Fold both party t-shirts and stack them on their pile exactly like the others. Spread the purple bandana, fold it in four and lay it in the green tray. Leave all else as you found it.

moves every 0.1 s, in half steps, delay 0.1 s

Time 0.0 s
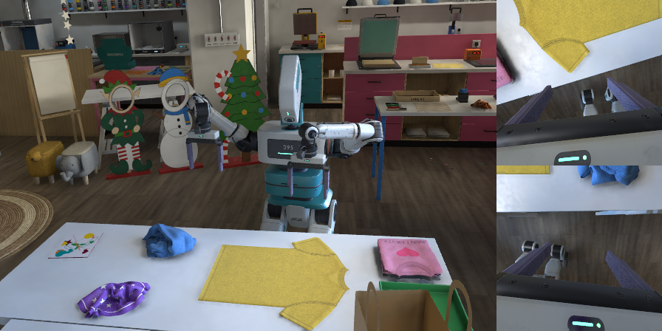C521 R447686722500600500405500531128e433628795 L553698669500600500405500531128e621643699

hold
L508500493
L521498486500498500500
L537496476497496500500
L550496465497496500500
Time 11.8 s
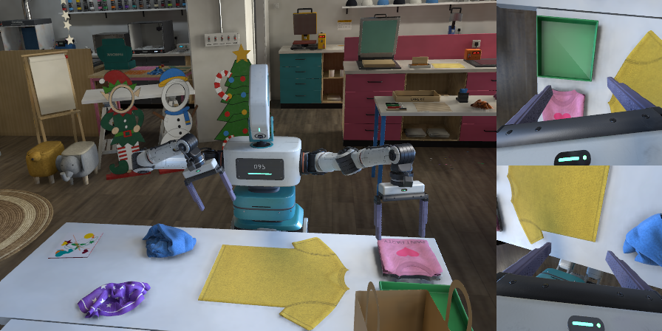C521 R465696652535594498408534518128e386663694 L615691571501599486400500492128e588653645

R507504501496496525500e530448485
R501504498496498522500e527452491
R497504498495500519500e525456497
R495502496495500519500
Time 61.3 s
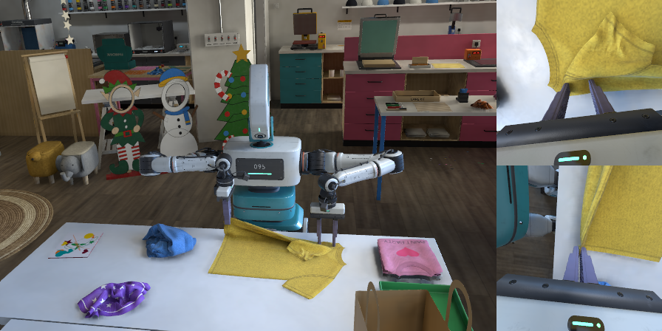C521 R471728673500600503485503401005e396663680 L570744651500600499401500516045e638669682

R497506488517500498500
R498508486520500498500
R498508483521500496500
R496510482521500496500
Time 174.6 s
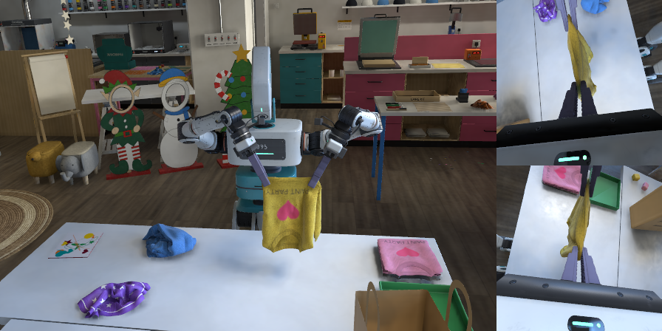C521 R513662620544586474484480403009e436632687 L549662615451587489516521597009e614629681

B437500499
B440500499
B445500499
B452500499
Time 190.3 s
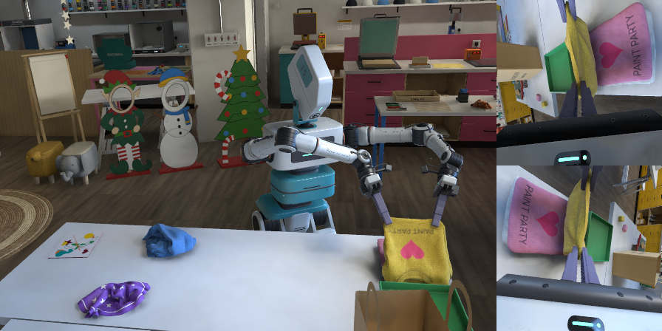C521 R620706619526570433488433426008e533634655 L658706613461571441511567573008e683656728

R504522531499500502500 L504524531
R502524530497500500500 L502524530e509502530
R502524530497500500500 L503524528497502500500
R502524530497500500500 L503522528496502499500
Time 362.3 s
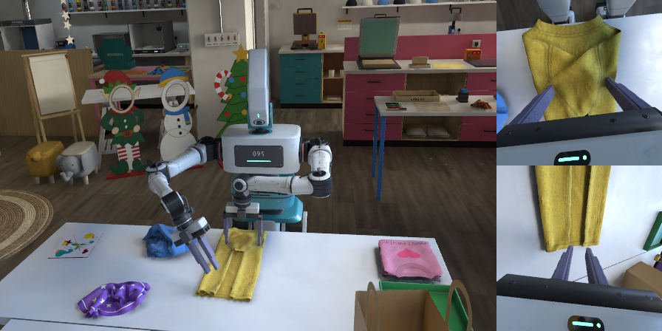C521 R464723581547585477583449478029e406669666 L486743658498600500600502491120e559671635

L503506522
L502506524
L500506523
L500506520
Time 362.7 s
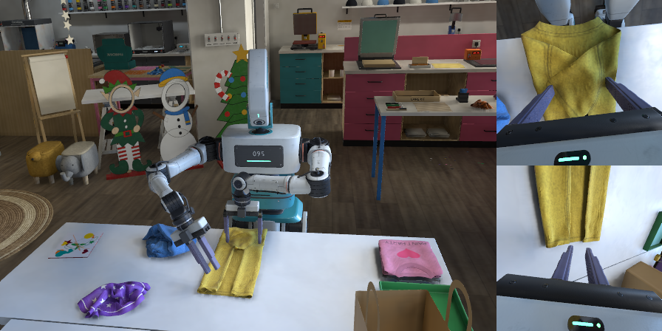C521 R464723581547585477583449478029e406669666 L487744662498600500600502491120e558671636

L500506516
L501506511
L501506508
hold
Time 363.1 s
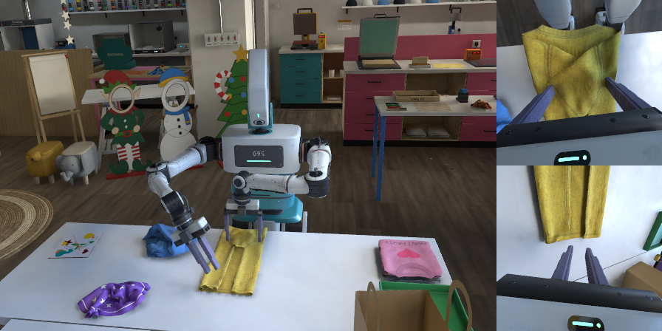C521 R464723581547585477583449478029e406669666 L487744665498600500600502491120e557671636

hold
hold
hold
L500492503
L500476500500498503496
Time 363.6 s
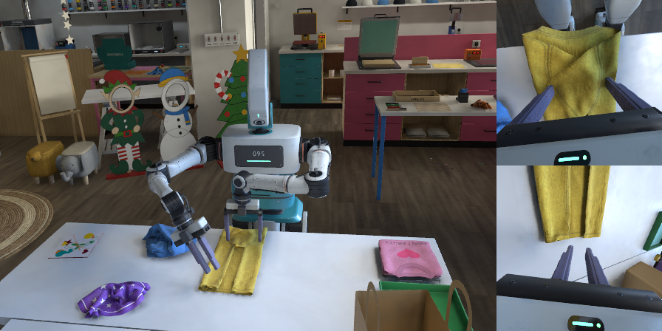C521 R464723581547585477583449478029e406669666 L487743665498600500600502491120e557671636

L501458496499498504500
L501446493498496506490
L504442482491488511484
L507444475486482517474
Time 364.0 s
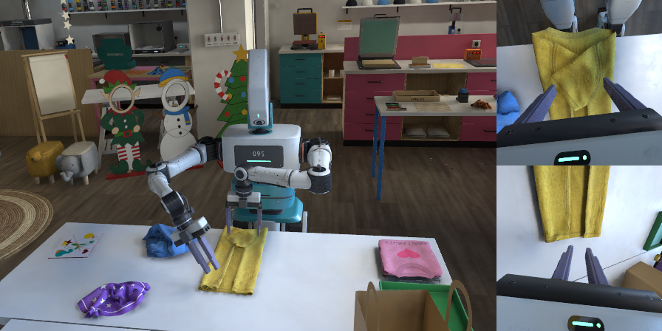C521 R464723581547585477583449478029e406669666 L487734664494600498600506494101e559667635

L516446464484482520500
L521450453483482522485
L528456445481480521500
L533464442484480518489
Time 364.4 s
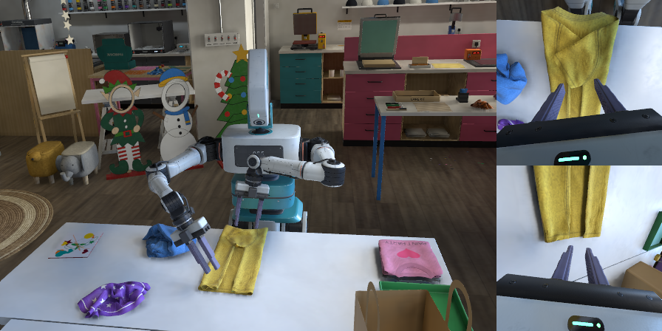C521 R464723581547585477583449478029e406669666 L491722655479596484597522506069e571661635

L534472440486484517500
L532480443489486514494
L525488456491490511500
L516494470492494507500
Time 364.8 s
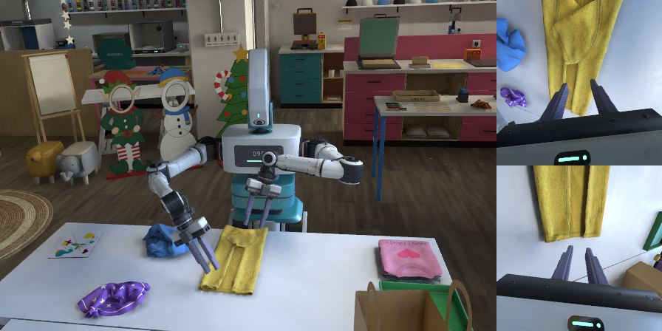C521 R464723581547585477583449478029e406669666 L498716643470591472592535515052e587660637

L510498485495496503500
L504500495
hold
hold
hold
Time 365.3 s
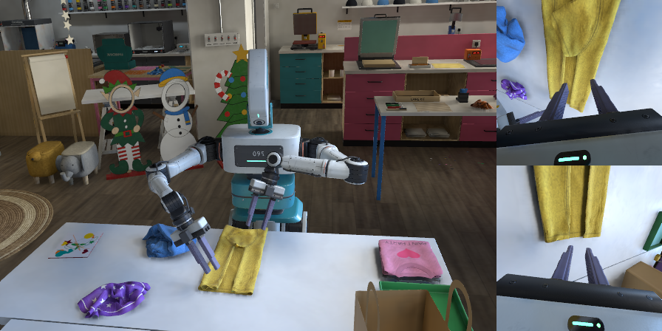C521 R464723581547585477583449478029e406669666 L499716640468589468591538516052e592661639

R504500501
R512496501498498496500
R522492502497496490500e498502503
R530488501495494486500e498498499
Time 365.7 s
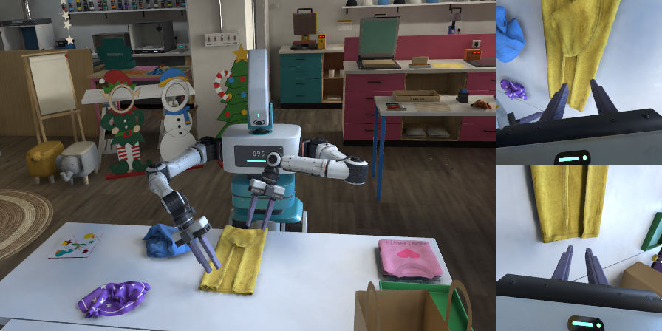C521 R465723581549584477582447479029e406670666 L499716640468589468591538516052e592661639

R543482500494492482500e499500502 Le502496501
R552476502492490478500e498508503
R560468504490490474500e496506505
R563464504489490471500e498508503
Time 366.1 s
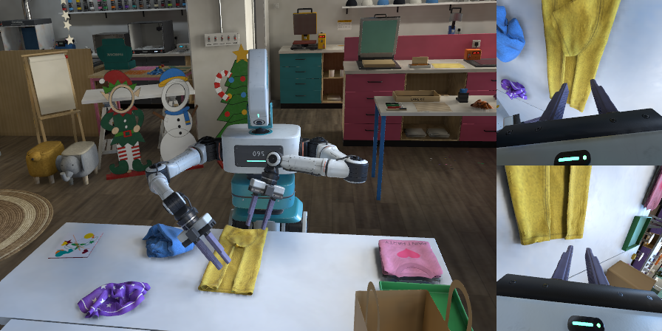C521 R476718581562575476574434488029e405670667 L499715640468589468591538516052e592660639

R564456502487492467500e496506502
R566446501486494463500e495510503
R562438498485496460500e495508503
R558434494485500458500e496508502
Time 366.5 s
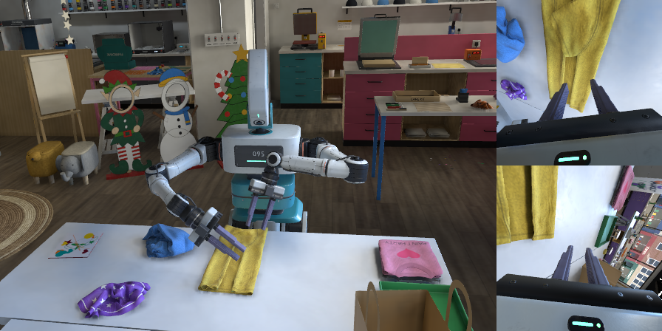C521 R490707581580554474556417499029e405671667 L499716640468589468591538516052e592660639

R547430489485504458500e495514506
R538428484486510459500e494516508
R527432478490516461500e495510503
R515440471493520464500e495510503
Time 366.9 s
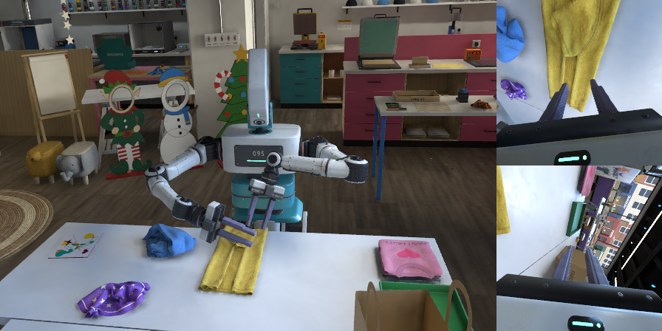C521 R500692578591524465528404507029e404673668 L499716640468589468591538516052e592660639

R500448464497524465500e494516508
R488464460502530468500e493516509
R480482457507532475500e495514506
R476502453513534480500e498510503
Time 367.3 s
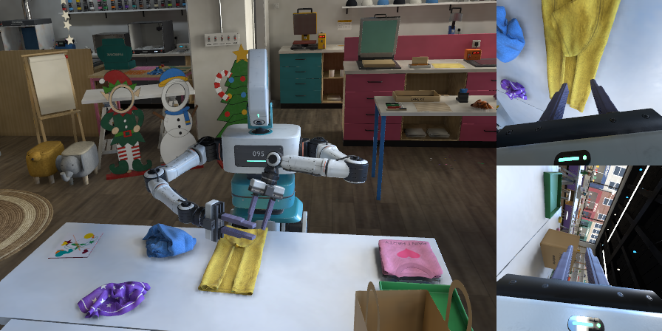C521 R499682570584502446505400505029e402676670 L499716640468589468591538516052e592660639

R475516450520538488500e501502498
R481530452528540497500
R491538463533536503500e514488488
R493546474537534508500e515480487
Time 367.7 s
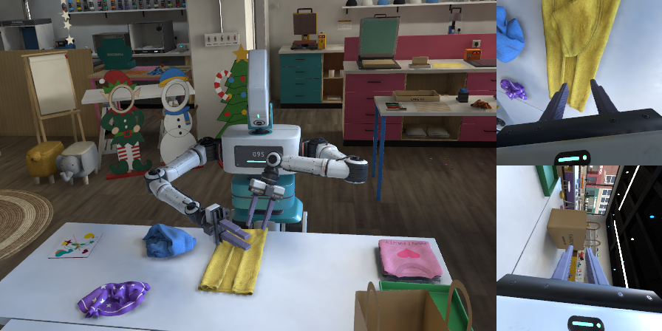C521 R494687560566507425497401488029e403676669 L499716640468589468591538516052e592660639

R485558486541532512500e515476487
R467564494545530515500e514480488
R442570500547530514500e509478492
R421576510551532512500e502482497
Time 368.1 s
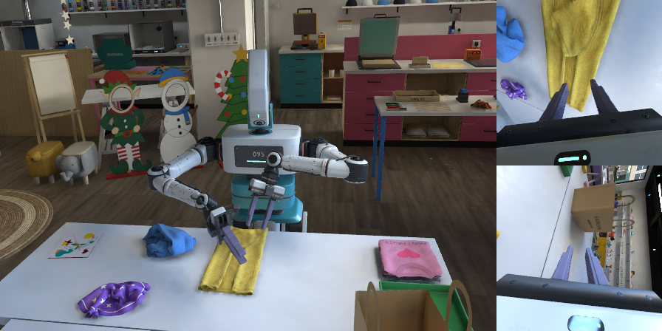C521 R489700557546538419500410457029e406672666 L499716640468589468591538516052e592660639

R408576520554532512500e496484502
R409566533555526508500e496488502
R420558547553520504500e492486504
R437546558548516500500e491484505
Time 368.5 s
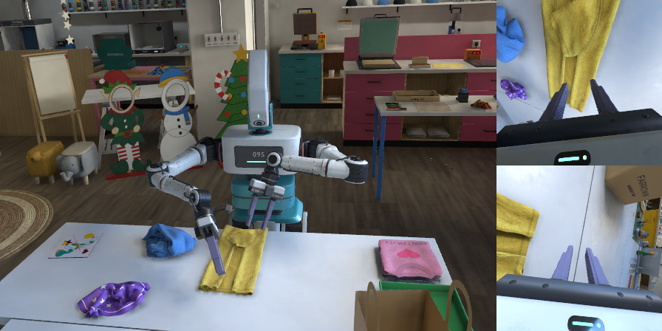C521 R470715563527571434492434426029e406669666 L499715639468589468591538516052e592660639

R452538561547512499500
R465522561542508498500
R475516561536502496500
R482508555532500495500
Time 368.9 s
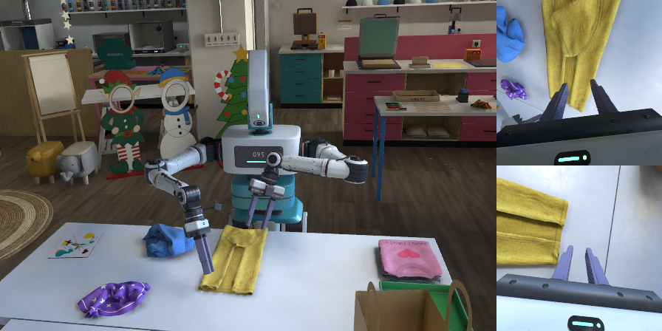C521 R460723577524588459485462409029e404667667 L499716640468589468591538516052e592660639

R489504550528500494500
R494498541522498494500e497490500
R496498535519498495500
R497498523514498495500
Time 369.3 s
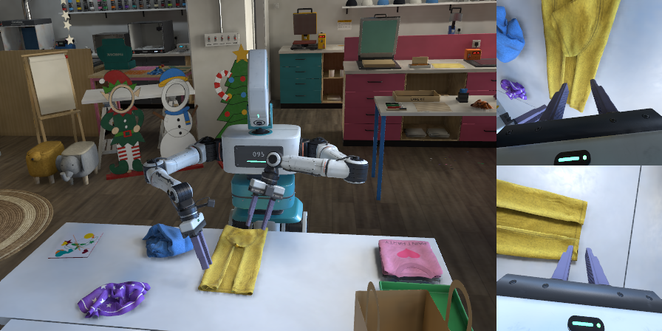C521 R458723587529593477485481403029e403666668 L499715640468589468591538516052e592660639

R499500514507500498500
R501500506503500500500
hold
hold
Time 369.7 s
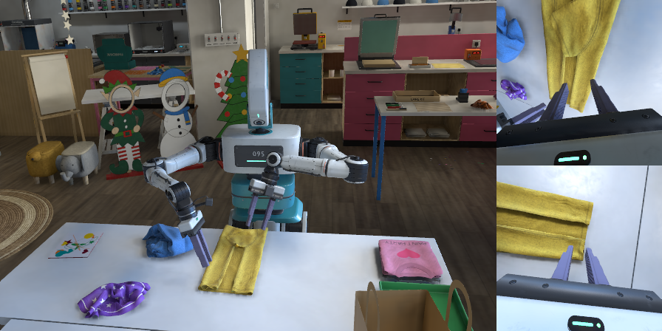C521 R458723590530594482485486402029e403665669 L499716640468589468591538516052e592660639

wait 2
L502502501
L502504504503502500500
L501506508507504498500
L502508514510506497500
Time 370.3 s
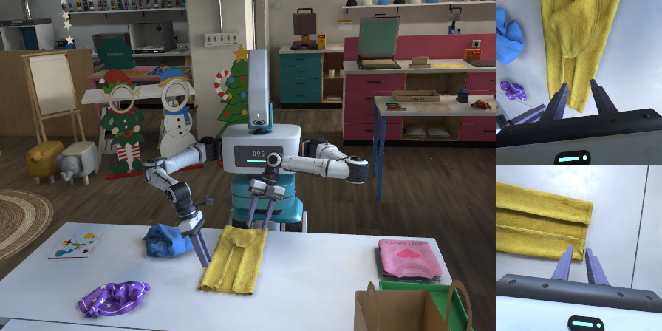C521 R458723590530594482485486402029e403665668 L500716640468590470591537516052e593660639

L503512522511510499500e509496505
L503512528514512498500
L504512531518514499500
L503512535520516500500e513504505
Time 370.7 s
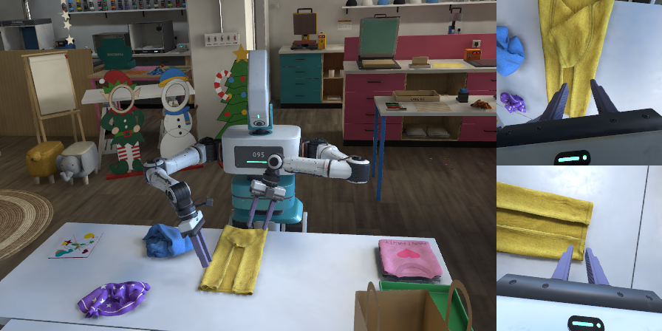C521 R458723590530594482485486402029e403666668 L500719645468593481593534512052e594660639

L501512541524518501500e513498505
L499506547526518505500e517500508
L496502550528518509500e518506509
L493494551529520512500e518506509
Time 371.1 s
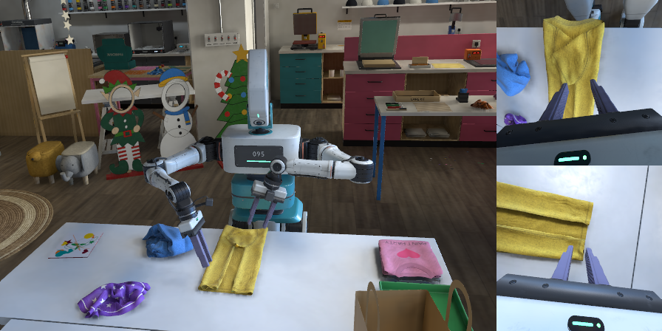C521 R458723590530594482485486402029e403666668 L500721655465594503593535506052e598661641

L491484551530518516500e520506510
L485474549531516522500e526506513
Re498502499 L478464541532514527500e526506513
L473452532533512533500e526510515
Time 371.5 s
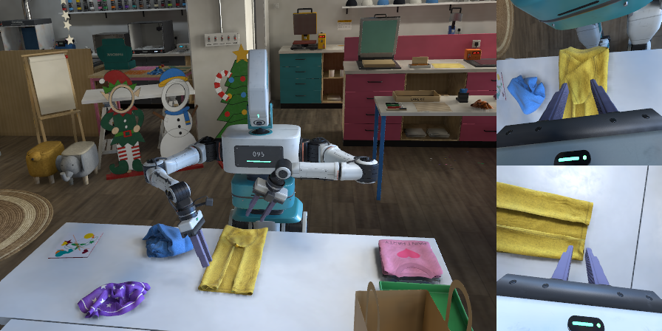C521 R458723590530594482485486402029e403666668 L498716666454584530588547503052e603662643

Re499492502 L468440521532506537500e528508517
Re498490499 L466432504528500542500e529508518
Re498494499 L463422486524492547500e529506518
L460416464521484547500e528510517
